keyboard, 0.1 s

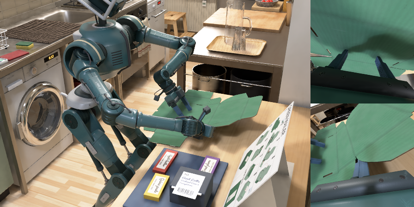R 215 852 1337, 49 51 71, 82 1 -57, 0. L 126 862 1505, 54 80 -26, 43 0 90, 80. Base. Camera 1682, -1 47 88, 100 2 0

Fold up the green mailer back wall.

R> a9 r14 w5 i2 q4 l1 L> k1 l1 x1
